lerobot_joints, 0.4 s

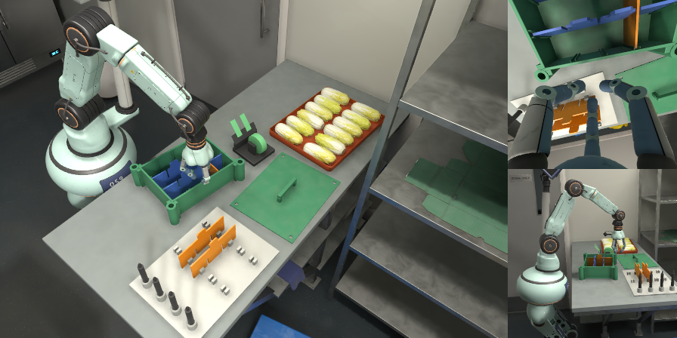R joints -12 15 106 -1 52 -27, 434 97 169, -2 1 -100, 77 64 -1, 26, tips 0 -21 146, 18 11 146, -18 10 147. Torso joints 281. Base. Camera 1104 -469 1152, -42 53 -74, 78 63 1
{"j1.pos": -12.0, "j2.pos": 15.4, "j3.pos": 106.3, "j4.pos": -0.7, "j5.pos": 52.0, "j6.pos": -27.4, "grip.pos": 18, "thumb_x.pos": 0.0, "thumb_y.pos": -20.9, "thumb_z.pos": 146.3, "index_x.pos": 18.1, "index_y.pos": 10.6, "index_z.pos": 146.3, "middle_x.pos": -18.1, "middle_y.pos": 10.4, "middle_z.pos": 146.9, "t1.pos": 281.5, "forward.pos": 0.0, "left.pos": 0.0, "turn_left.pos": 0.0}

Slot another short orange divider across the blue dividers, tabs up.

{"j1.pos": -5.1, "j2.pos": 20.2, "j3.pos": 97.8, "j4.pos": -0.2, "j5.pos": 55.0, "j6.pos": -18.4, "grip.pos": 18, "thumb_x.pos": 0.0, "thumb_y.pos": -21.4, "thumb_z.pos": 147.1, "index_x.pos": 18.5, "index_y.pos": 10.4, "index_z.pos": 147.1, "middle_x.pos": -17.8, "middle_y.pos": 10.8, "middle_z.pos": 146.9, "t1.pos": 281.5, "forward.pos": -0.1, "left.pos": 0.2, "turn_left.pos": 0.0}
